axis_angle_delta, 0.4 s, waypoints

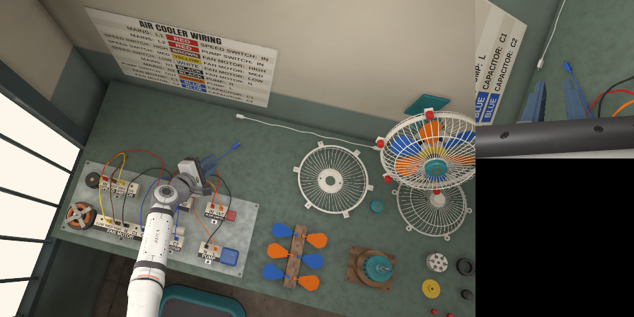R 705 31 148, 74 -36 -57, -67 -42 -61, 22. Base. Camera 436 -116 1255, 26 6 -96, 24 -97 0

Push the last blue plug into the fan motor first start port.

position: 4.8 -1.6 -4.8; rotation: -0.82 0.33 0.47 26.3
base: 0.0 0.0 0.0
